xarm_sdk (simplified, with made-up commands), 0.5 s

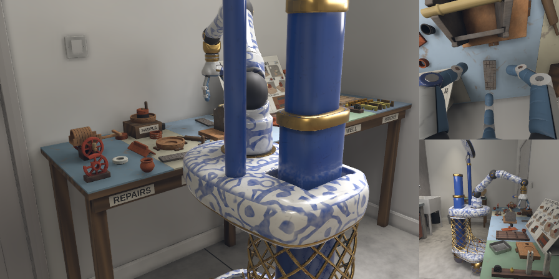R 565 -259 139, 0 0 -100, 65 76 0, 76, tips 0 -51 147, 37 22 146, -38 22 146. Base. Camera -728 720 442, 77 -57 -29, -60 -80 -3
arm.set_servo_cartesian([565.1, -258.9, 138.6, -179.9, -0.1, 139.8])
arm.set_gripper_position(457)
arm.move_thumb(0.0, -51.5, 146.8)
arm.move_index(37.1, 21.6, 146.5)
arm.move_middle(-38.3, 22.1, 146.3)
base.move(0.0, 0.0, 0.0)

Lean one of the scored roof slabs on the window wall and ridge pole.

arm.set_servo_cartesian([612.6, -258.1, 98.3, -180.1, 0.2, 161.3])
arm.set_gripper_position(479)
arm.move_thumb(0.0, -47.5, 146.8)
arm.move_index(41.1, 24.3, 146.8)
arm.move_middle(-41.8, 23.8, 146.7)
base.move(0.0, 0.1, 0.0)
